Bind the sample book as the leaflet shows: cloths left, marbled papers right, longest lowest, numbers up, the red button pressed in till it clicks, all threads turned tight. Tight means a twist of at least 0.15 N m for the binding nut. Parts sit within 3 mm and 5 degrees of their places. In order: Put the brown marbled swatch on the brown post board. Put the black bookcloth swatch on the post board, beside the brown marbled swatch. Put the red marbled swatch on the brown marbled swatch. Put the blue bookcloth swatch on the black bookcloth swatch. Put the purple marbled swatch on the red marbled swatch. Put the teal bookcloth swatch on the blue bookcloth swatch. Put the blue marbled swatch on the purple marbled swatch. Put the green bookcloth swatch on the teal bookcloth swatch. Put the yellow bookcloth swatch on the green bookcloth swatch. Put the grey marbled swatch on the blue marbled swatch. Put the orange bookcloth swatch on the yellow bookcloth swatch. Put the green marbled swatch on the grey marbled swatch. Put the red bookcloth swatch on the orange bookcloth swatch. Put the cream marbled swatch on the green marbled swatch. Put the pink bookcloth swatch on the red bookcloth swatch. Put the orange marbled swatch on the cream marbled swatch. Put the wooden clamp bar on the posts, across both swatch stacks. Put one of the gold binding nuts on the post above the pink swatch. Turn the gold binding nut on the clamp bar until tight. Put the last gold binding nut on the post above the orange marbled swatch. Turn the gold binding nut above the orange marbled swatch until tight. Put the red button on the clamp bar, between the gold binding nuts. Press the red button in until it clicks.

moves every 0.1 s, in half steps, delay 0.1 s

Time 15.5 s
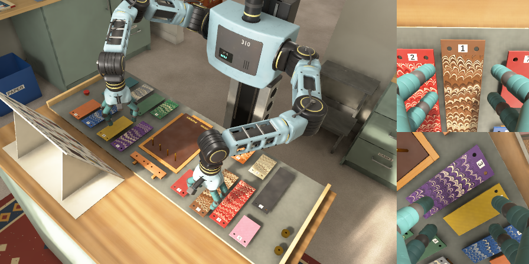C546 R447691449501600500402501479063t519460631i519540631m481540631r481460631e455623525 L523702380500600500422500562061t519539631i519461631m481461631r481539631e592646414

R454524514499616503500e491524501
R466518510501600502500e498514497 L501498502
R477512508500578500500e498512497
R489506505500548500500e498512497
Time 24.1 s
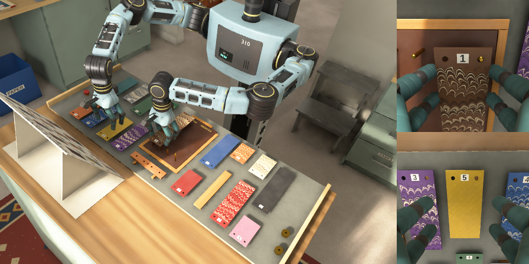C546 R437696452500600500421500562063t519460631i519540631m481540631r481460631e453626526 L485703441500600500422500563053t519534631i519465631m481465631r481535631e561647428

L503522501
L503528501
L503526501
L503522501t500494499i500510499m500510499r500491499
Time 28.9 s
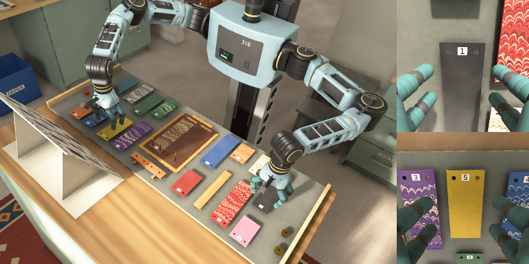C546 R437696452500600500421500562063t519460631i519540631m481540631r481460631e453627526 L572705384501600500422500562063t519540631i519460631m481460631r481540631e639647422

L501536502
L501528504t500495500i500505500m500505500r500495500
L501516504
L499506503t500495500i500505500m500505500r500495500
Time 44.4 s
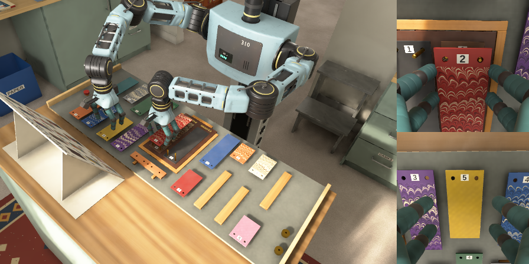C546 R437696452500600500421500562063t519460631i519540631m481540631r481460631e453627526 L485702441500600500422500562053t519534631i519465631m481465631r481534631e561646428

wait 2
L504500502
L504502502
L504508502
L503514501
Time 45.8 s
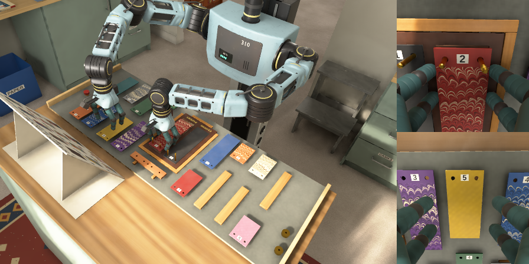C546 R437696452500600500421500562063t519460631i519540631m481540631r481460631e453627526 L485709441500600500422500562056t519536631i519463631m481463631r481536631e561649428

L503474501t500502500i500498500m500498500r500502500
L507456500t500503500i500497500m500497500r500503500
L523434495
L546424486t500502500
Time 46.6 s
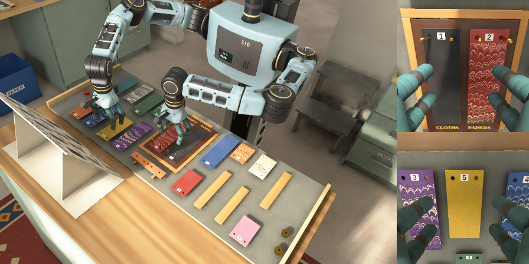C546 R437696452500600500421500562063t519460631i519540631m481540631r481460631e453627526 L498696437499600500422499562063t519540631i519460631m481460631r481539631e571643422

L624504459
L615508463
L602516469
L588522473
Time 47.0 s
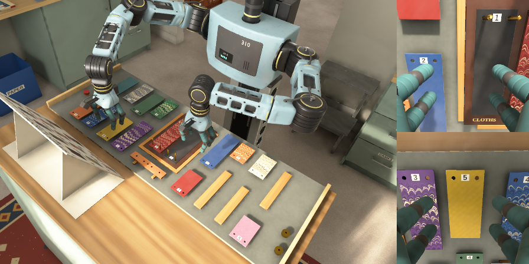C546 R437696452500600500421500562063t519460631i519540631m481540631r481460631e453627526 L517697430499600500422499562063t519540631i519460631m481460631r481539631e591644414

L569526478
L556526483
L538522489
L527516494
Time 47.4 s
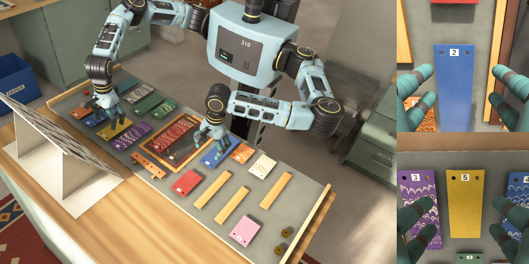C546 R437696452500600500421500562063t519460631i519540631m481540631r481460631e453627526 L529701426499600500422499562063t519540631i519460631m481460631r481539631e604646413

L515508497
hold
hold
L501500502500502500500
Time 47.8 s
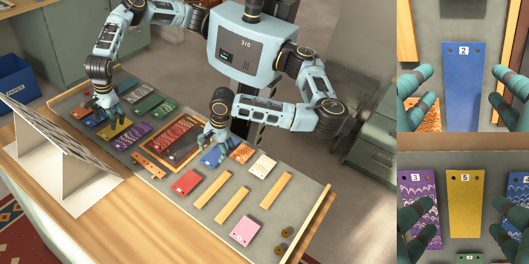C546 R437696452500600500421500562063t519460631i519540631m481540631r481460631e453627526 L531702425500600500422500562063t519540631i519460631m481460631r481539631e607647413

hold
hold
hold
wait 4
R519500490 L499510503
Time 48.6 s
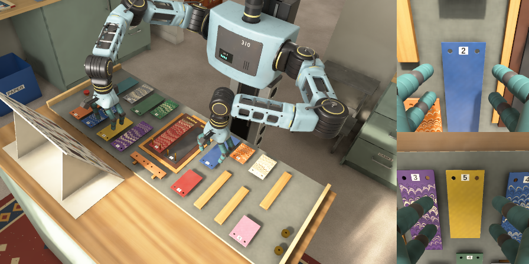C546 R437696452500600500421500562063t519460631i519540631m481540631r481460631e453627526 L531703425500600500422500563063t519540631i519460631m481460631r481539631e607647413

R538500475 L499522503
R556506458 L499536503
R565512453e526506452 L501540502500498500500
R560520456e527508454 L501538502
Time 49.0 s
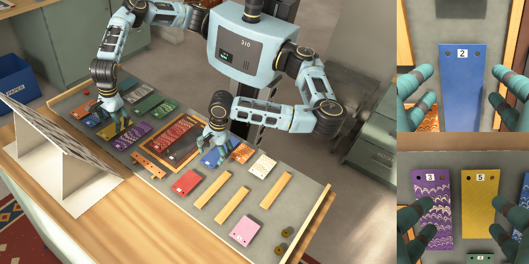C546 R443697448500600500421500562063t519460631i519540631m481540631r481460631e455627523 L531707425500600500422500563063t519540631i519460631m481460631r481539631e606648413

R549526465 L502528503t500495500i500505500m500504500r500495500
R533526478 L502518503
R522520486 L501506502t500495500i500505500m500505500r500495500
R511512495498502501500 Lt500496500i500505500m500505500r500496500
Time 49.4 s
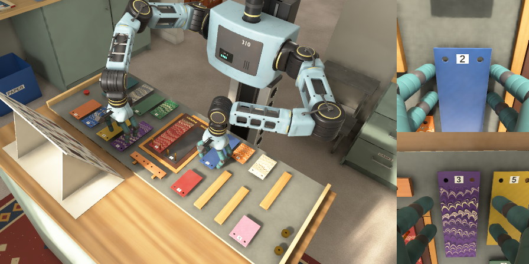C546 R451701441500600500421500562063t519460631i519540631m481540631r481460631e458629516 L531711425500600500422500562057t519536631i519463631m481462631r481536631e606650413

R506506498 Lt500500501i500501500
Lt500498500i500504500r500496500
L498496501t500494499i500510499m500509499r500491499
L498478501t500490498i500515497m500514497r500486497
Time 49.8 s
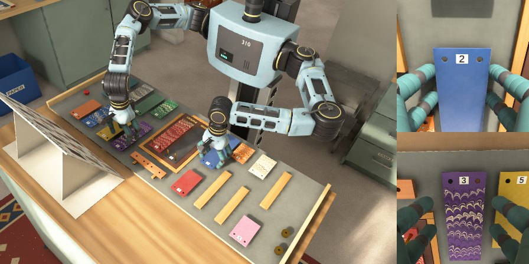C546 R452702441500600500422500563063t519460631i519540631m481540631r481460631e459629515 L531711425500600500422500562055t519535631i519463631m481463631r481535631e606650413

L497454502i500515498m500514498
L481426508t500492499
L457414514r500487498
L423430522
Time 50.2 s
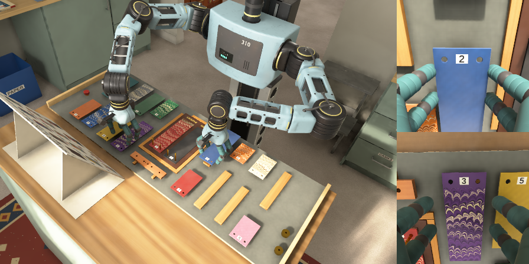C546 R452702441500600500422500563063t519460631i519540631m481540631r481460631e459629515 L529703425500600500422500562053t519533631i519464631m481464631r481533631e606648413

L401460527
L394488529
L402500529
L420508524
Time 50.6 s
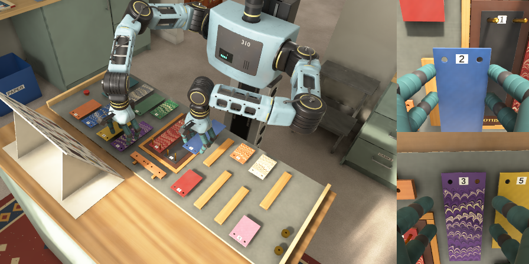C546 R451702441500600500422500563063t519460631i519540631m481540631r481460631e459629515 L513697429501600501422500562053t519533631i519464631m481464631r481533631e590645414

L437512520
L455514515
L471514510
L484510505
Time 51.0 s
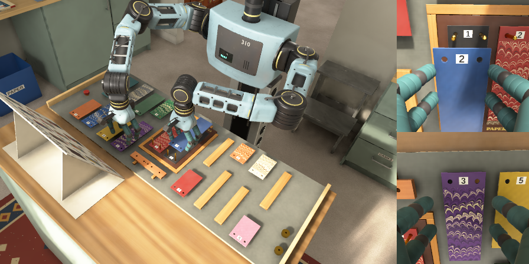C546 R452702441500600500422500563063t519460631i519540631m481540631r481460631e459629515 L503698432501600501422500562053t519533631i519464631m481464631r481533631e578645418

hold
hold
hold
R498510501 L496498493
R498522501500498500500 L490500485
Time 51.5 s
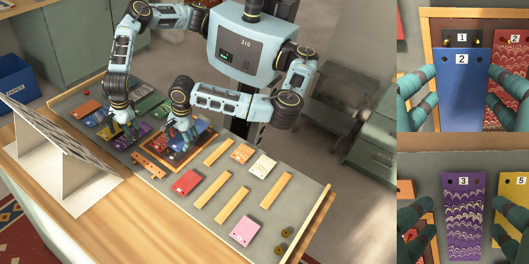C546 R452702441500600500422500563063t519460631i519540631m481540631r481460631e459629515 L501700433500600500422500562053t519533631i519464631m481464631r481533631e577646419

R498536501 L489502483
R498542501 L491506487
R501540502 L496506493
R501530502 L499508498
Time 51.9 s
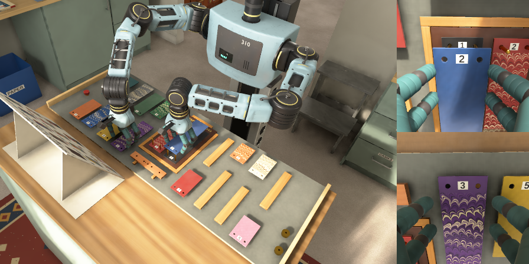C546 R451707440500600500422500562063t519460631i519540631m481540631r481460631e459632515 L499700430500600501422500562053t519533631i519464631m481464631r481533631e575646419

L501510502
R502506503 L501512502
L501510502
hold
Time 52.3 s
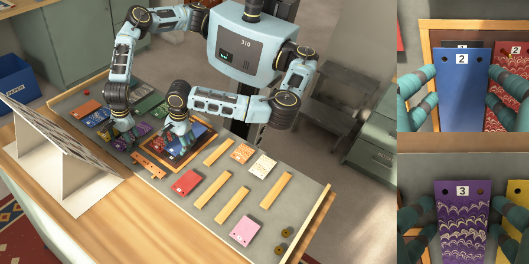C546 R451711440500600500421500562063t519460631i519540631m481540631r481460631e459634514 L499702430500600500422500562053t519533631i519464631m481464631r481533631e575647419

hold
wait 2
L501500502
L501502502
L501508502
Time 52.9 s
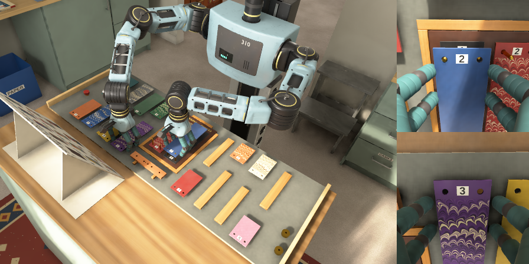C546 R451711440500600500421500562063t519460631i519540631m481540631r481460631e459634514 L499703430500600500422500562053t519533631i519464631m481464631r481533631e575647419

L501512502
R502500503 L504520502
Rt500505500i500495500m500495500r500505500 L504524502
L503524501
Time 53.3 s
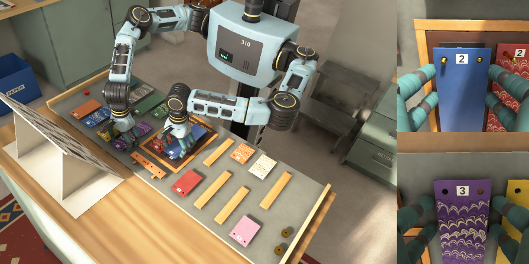C546 R451711441500600500421500562063t519460631i519540631m481540631r481460631e459634514 L499705430500600500422500562053t519533631i519464631m481464631r481533631e575648419

R501500502t500505500 L501520502t500494499i500511499m500510499r500490499
Rt500504500i500495500m500495500r500505500 Lt500498500i500504500m500503500r500497500
Rt500502500i500496500m500497500r500503500 L501504502t500501500i500499500m500499500r500501500
R501500502t500505499i500491499m500491499r500508499 L501498502t500503500i500497500m500497500r500503500
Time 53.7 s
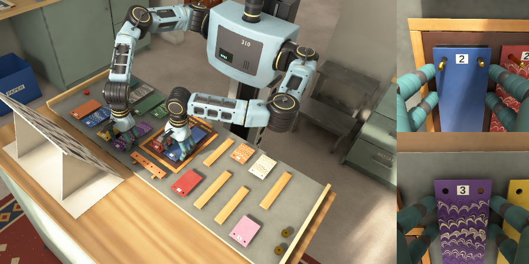C546 R451711441500600500421500562056t519465631i519536631m481536631r481464631e459634514 L499708430500600500422500562054t519534631i519464631m481463631r481534631e575650419

R501496502t500509499i500486498m500486498r500513498 L501492502t500501500i500499500m500499500r500501500
R501480502i500486498r500513498 L501476502t500502500i500498500m500498500r500502500
R504456502t500508499i500486498 L503456498t500504500r500504500
R518428505e504462507 L514436481
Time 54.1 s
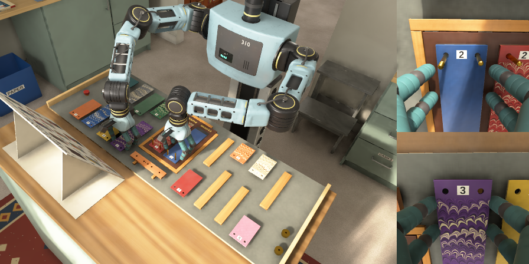C546 R451710440500600500421500562053t519466631i519535631m481535631r481465631e459634514 L499707430500600500422500562059t519537631i519462631m481461631r481536631e575649419

R538412506e508450509 L524428460
R573428509e512450507 L539446429
R603456511e513460501 L552472404
R618482511e516470495 L559492389
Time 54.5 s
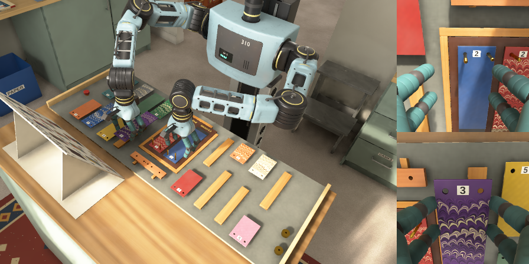C546 R458697441499600499421500562053t519466631i519535631m481535631r481465631e459626516 L503696422500600500422500562063t519540631i519461631m481461631r481539631e579645418

R618494511e518478491 L561500386
R606500512e518484488 L558502392
R593504513501500497500e519488485 L554502400
R574508511 L547500412
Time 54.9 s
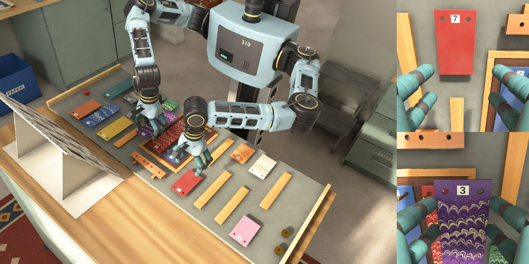C546 R477696443499600499421500562053t519466631i519535631m481535631r481465631e462621516 L512696403500600501422499562063t519540631i519461631m481461631r481539631e587645415

R560514511 L542500422
R543514508 L535500436
R529512505 L528500448
R517506503 L520498465
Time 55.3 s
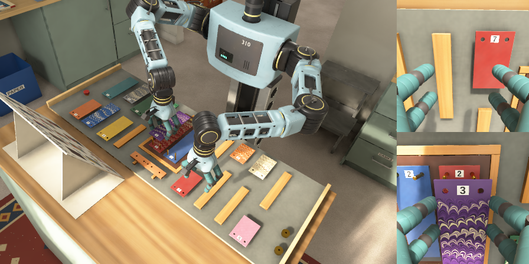C546 R486699444500600500422500562053t519466631i519535631m481535631r481465631e464620514 L519697390500600501422499562063t519540631i519461631m481461631r481539631e592645414

L513498477
hold
hold
hold
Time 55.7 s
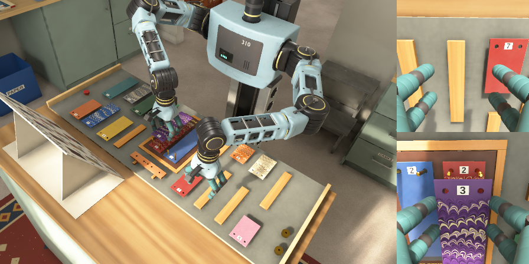C546 R488699444500600500421500562053t519466631i519535631m481535631r481465631e465620513 L521697386500600501422500562063t519540631i519461631m481461631r481539631e593645414

L501498502
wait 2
R492500496
R486500490
R485504488
R489506490
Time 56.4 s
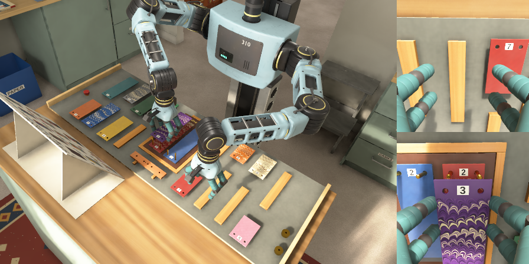C546 R487699443500600500421500562053t519466631i519535631m481535631r481465631e465620513 L521697385500600500422500562063t519540631i519461631m481461631r481539631e593645414

R495508496
R497508499
R499512503
R499514503
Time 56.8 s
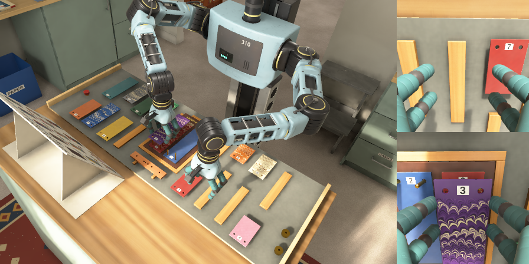C546 R485701441500600500421500562053t519466631i519535631m481535631r481465631e465622512 L521697385500600500422500562063t519540631i519461631m481461631r481539631e593645414

hold
hold
hold
hold
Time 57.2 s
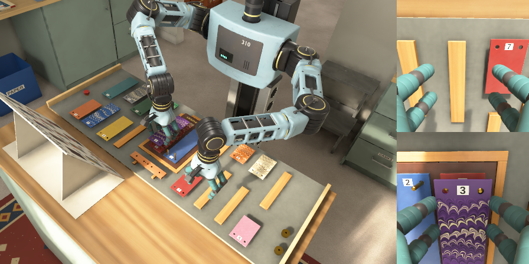C546 R485703441500600500421500562053t519466631i519535631m481535631r481465631e465623512 L521697385500600500422500562063t519540631i519461631m481461631r481539631e593645414

R501502502
R501504502
R501508502
R502512503
R502520503
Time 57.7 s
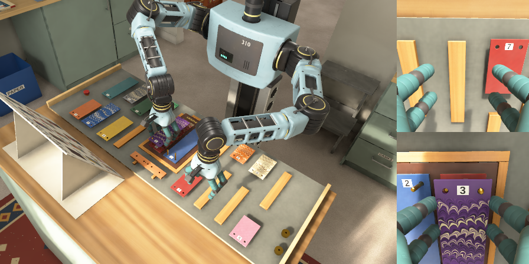C546 R485704441500600500421500562053t519466631i519535631m481535631r481465631e465623511 L521697385500600500422500562063t519540631i519461631m481461631r481539631e593645414

R502524503
R499524503
R499520503t500506499i500490499m500491499r500509499
Rt500502500i500497500m500497500r500503500
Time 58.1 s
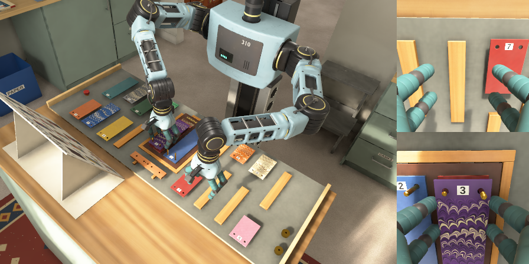C546 R485707441500600500421500562053t519466631i519535631m481535631r481465631e465625510 L521697385500600500422500562063t519540631i519461631m481461631r481539631e593645414

Rt500499500i500501500m500501500r500499500
R501498502t500497500i500503500m500503500r500497500
R501492502t500499500i500501500m500501500r500499500
R501472502t500498500i500502500m500502500r500498500
